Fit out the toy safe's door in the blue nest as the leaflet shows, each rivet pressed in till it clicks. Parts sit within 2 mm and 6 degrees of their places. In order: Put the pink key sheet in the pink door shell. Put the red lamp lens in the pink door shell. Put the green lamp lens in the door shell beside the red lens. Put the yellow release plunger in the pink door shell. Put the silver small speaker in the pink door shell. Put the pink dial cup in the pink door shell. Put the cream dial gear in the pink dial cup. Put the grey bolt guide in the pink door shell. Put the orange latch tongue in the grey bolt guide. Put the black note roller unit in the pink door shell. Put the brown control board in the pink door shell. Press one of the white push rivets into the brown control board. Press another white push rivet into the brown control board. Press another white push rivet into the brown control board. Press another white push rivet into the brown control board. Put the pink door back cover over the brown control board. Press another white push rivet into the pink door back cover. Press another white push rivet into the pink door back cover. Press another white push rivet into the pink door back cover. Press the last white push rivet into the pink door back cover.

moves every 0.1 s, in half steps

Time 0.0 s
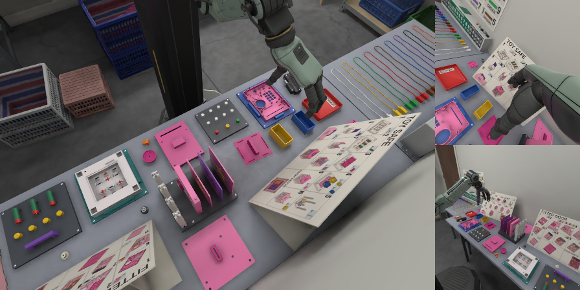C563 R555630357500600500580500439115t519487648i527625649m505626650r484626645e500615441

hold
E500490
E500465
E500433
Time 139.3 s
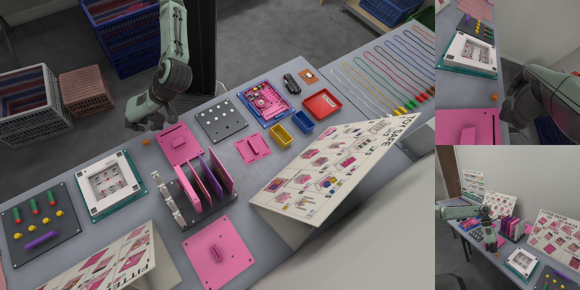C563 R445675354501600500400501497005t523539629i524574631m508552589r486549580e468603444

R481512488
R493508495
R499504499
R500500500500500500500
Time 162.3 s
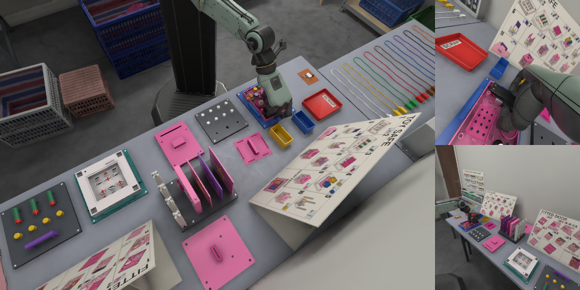C563 R557683381501600501551501414028t522524629i522587631m508554576r486552568e478607464

Rm500498508r500498506
Rm500498509r500499506
R500496500m500499508r500499507
R500490500m500500506r500499506
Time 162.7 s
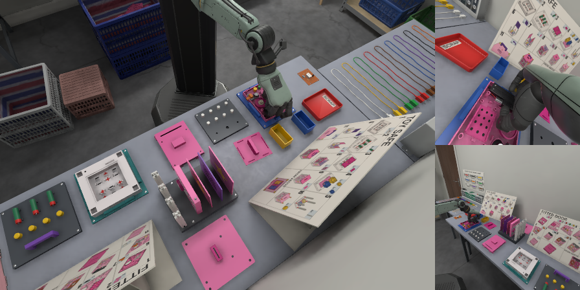C563 R557682381501600501551501414026t522525629i522588631m508552586r487550576e478607464

R500486500r500498505
R500482500
R500476500
R500470500m500500501
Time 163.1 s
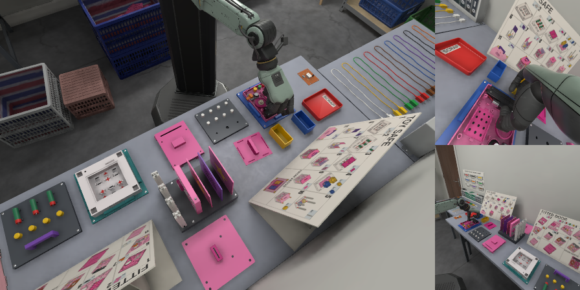C563 R557678381501600501551500414026t522525629i522588631m508552589r487548579e477607465

R500468500
R499476501
hold
hold
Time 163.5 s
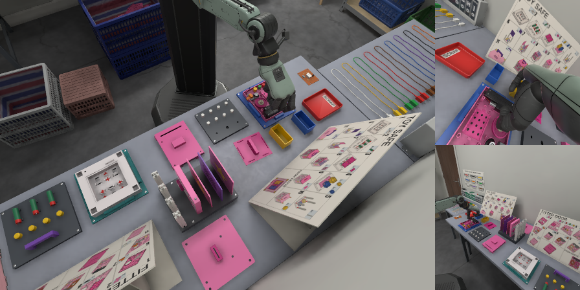C563 R557674382501600501551501414026t522525629i522588631m508552590r487548579e476607465

hold
R510498508500504500500t500504500i500496500
R519496515500506500500t500505500i501495500
R522496518500506500500t500505500i501495500
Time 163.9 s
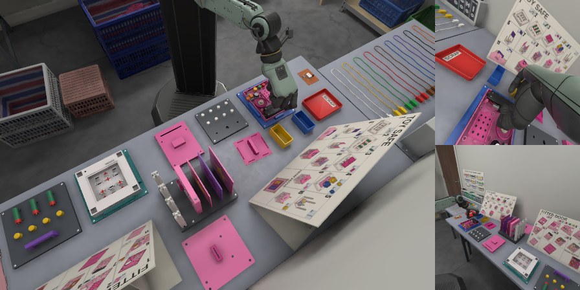C563 R559673384501600501549501413021t522528629i523584631m508552590r487548579e477607465

R520496519500506500500i500496500
R512498513t500502500
R504498504t500502500
R500500500500500500500t500499499i500498499
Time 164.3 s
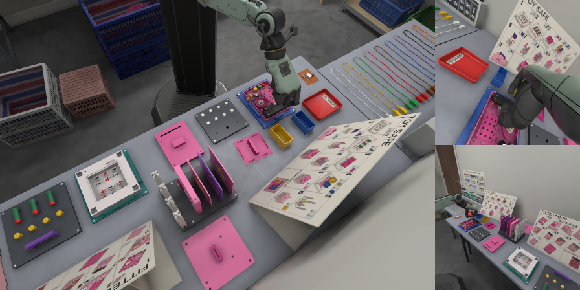C563 R562673386501600501547500412016t522531629i523581631m508552590r487548579e478607466

Rt501502499i501496499m500500498r500500498
Rt500499500i500500499m499500500r500500501 B500500501
Rt500501500i500501500r500500501 B500500509
Rm500500501 B500500522
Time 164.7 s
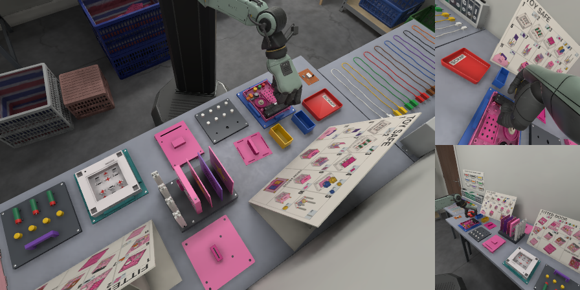C563 R564673388501600501548500412015t522531628i523580630m507552589r487548580e478607466

R501500501 B500500536
B500500546
R501500502 B500500549
B500500544
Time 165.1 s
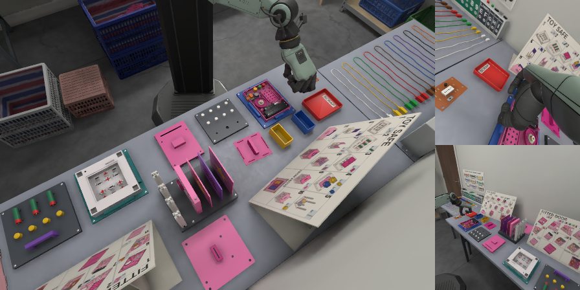C563 R578673402501600501560500420015t522532628i523580630m508552589r487548580e482607467

B500500535
B500500522
hold
R498500497
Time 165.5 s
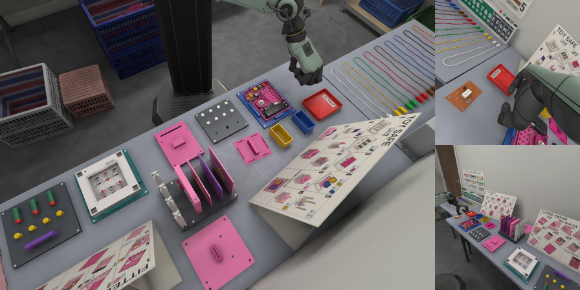C563 R583673408501600501564500423015t522532628i523580630m508552589r487548580e484607468

hold
hold
hold
R508502514500504500500
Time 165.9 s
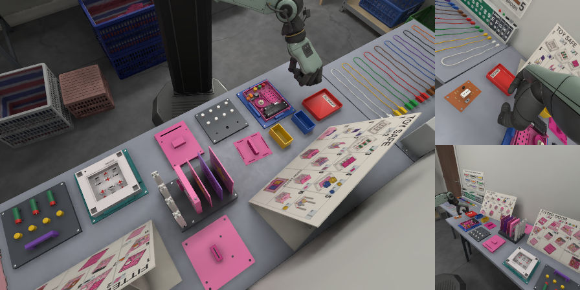C563 R583673408501600501564500423015t522532628i523580630m508552589r487548580e484607468

R518504527500508500500
R529506541498510501500
R535506551498514501500
R536508553498514501500
